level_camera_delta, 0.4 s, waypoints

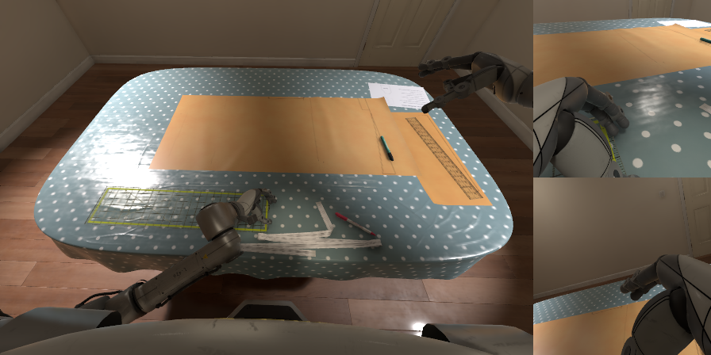R 352 260 442, -76 57 32, 30 -13 95, 104, tips 9 -10 133, 26 112 135, 7 113 135, -11 43 71. L 11 644 338, 58 82 0, -9 6 -99, 56, tips 13 -16 134, 26 -89 135, 7 -88 135, -11 -43 72. Camera 663, 0 80 60, 100 0 0

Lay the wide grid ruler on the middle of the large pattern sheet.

R500500500500500500500t500500500i500500500r500500500 L426504502501501501506t499506500i500501500m499500500r500500500
